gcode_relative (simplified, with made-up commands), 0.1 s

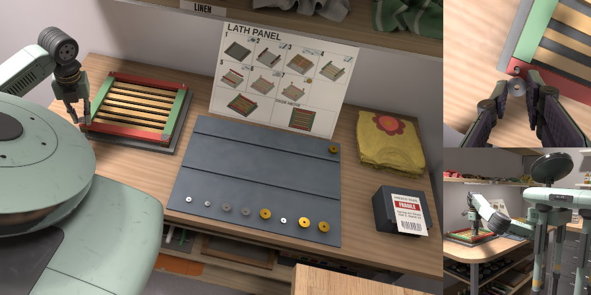R 554 231 895, 0 0 -100, 48 -87 0, 22. Base. Camera -45 -306 1682, 62 12 -77, 28 -96 8

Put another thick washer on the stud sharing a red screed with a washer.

G91 G1 X2.2 Y1.7 Z-1.0 A0.0 B0.0 C0.0 S13.6
